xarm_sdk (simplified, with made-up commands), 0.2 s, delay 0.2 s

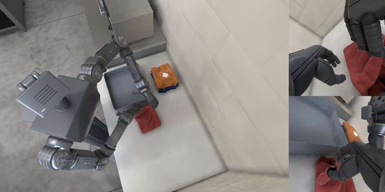R 281 182 103, 4 3 -100, 16 99 4, 29, tips 13 19 104, 17 60 105, 3 61 105, -11 60 102, -23 62 92. L 383 253 103, 15 -1 -99, -74 66 -12, 29, tips 13 -19 104, 18 -61 105, 3 -60 105, -11 -61 102, -23 -62 91. Base. Camera 485 -136 1208, -14 37 -92, 97 25 -5
right.set_servo_cartesian([280.5, 182.3, 102.5, 177.7, 2.2, 171.0])
right.set_gripper_position(305)
right.move_thumb(12.6, 18.8, 104.5)
right.move_index(17.3, 60.0, 105.2)
right.move_middle(3.3, 60.7, 104.9)
right.move_ring(-10.7, 60.3, 102.0)
right.move_little(-23.1, 62.2, 91.7)
left.set_servo_cartesian([382.8, 252.6, 103.2, -173.3, 5.2, -130.9])
left.set_gripper_position(309)
left.move_thumb(12.7, -18.6, 104.3)
left.move_index(17.5, -60.6, 105.1)
left.move_middle(3.4, -60.3, 105.3)
left.move_ring(-10.7, -60.5, 102.0)
left.move_little(-23.3, -61.8, 91.4)
base.move(0.0, 0.0, 0.0)

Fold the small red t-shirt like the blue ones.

right.set_servo_cartesian([280.3, 183.0, 104.1, 177.7, 2.2, 171.0])
right.set_gripper_position(304)
right.move_thumb(12.5, 18.9, 104.5)
right.move_index(17.4, 60.4, 105.0)
right.move_middle(3.3, 61.2, 105.2)
right.move_ring(-10.6, 59.5, 101.8)
right.move_little(-23.7, 62.4, 92.4)
left.set_servo_cartesian([387.7, 248.5, 104.6, -173.7, 5.3, -130.8])
left.move_thumb(12.6, -18.7, 104.3)
left.move_index(17.4, -61.0, 105.1)
left.move_middle(3.4, -60.1, 105.2)
left.move_ring(-10.4, -60.0, 102.1)
left.move_little(-23.7, -61.5, 92.1)
base.move(0.0, -0.1, 0.0)
